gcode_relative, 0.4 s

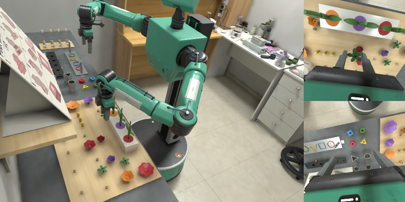R 496 -264 267, 0 0 -100, 2 100 0, 110. L 568 235 158, 0 0 -100, 2 100 0, 42. Base. Camera 880 1002 922, -47 -63 -62, -86 50 15

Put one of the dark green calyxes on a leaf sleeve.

T1 G91 G1 X-0.1 Y-0.3 Z0.0
T2 G91 G1 X-48.1 Y-72.3 Z46.3 A0.2 B-0.2 C0.5 S41.6
